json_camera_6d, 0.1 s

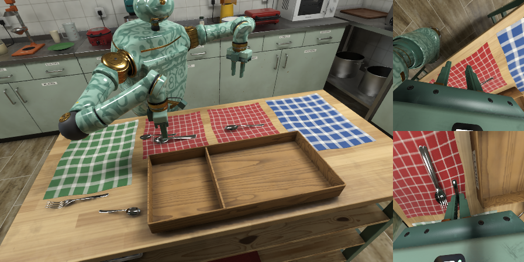R -123 11 797, 6 77 64, 17 62 -77, 7. L 204 -285 1031, 5 77 63, 77 37 -52, 34. Base. Camera 606, -6 -77 -63
{"right": {"position": [-0.123, 0.011, 0.797], "rotation": [0.984, -0.152, 0.092, 0.168, 0.620, -0.766], "gripper": 0.007}, "left": {"position": [0.204, -0.285, 1.031], "rotation": [0.639, -0.513, 0.573, 0.767, 0.374, -0.521], "gripper": 0.034}, "base": [0.000, 0.000, 0.000]}

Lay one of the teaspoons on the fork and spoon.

{"right": {"position": [-0.096, -0.008, 0.826], "rotation": [0.983, -0.158, 0.098, 0.176, 0.620, -0.765], "gripper": 0.000}, "left": {"position": [0.204, -0.285, 1.031], "rotation": [0.639, -0.514, 0.572, 0.767, 0.374, -0.521], "gripper": 0.034}, "base": [0.000, 0.000, 0.000]}
